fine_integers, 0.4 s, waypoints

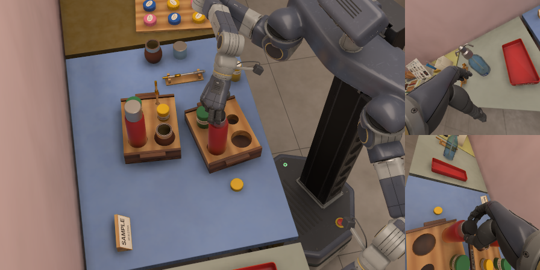R 369 -165 241, 0 1 -100, 87 50 0, 33, tips 15 19 124, 24 67 125, 6 67 124, -10 43 56, -22 42 51. L 486 461 262, 0 0 -100, -100 0 0, 96, tips 15 12 123, 21 -106 124, 4 -106 125, -13 -107 122, -28 -104 102. Base. Camera 1028 593 1657, -34 -43 -84, -80 60 1
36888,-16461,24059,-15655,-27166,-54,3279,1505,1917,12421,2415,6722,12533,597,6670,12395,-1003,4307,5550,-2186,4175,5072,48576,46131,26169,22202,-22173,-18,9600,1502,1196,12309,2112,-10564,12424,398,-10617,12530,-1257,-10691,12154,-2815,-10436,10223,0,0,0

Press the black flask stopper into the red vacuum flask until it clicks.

36916,-16492,23368,-15641,-27144,12,1811,1793,4931,11528,2195,5315,12085,579,5403,11934,-1016,4336,5533,-2146,4174,5069,48578,46110,26148,22209,-22182,-10,9600,1502,1195,12310,2112,-10563,12425,398,-10616,12531,-1257,-10691,12154,-2815,-10435,10223,-6,2,0
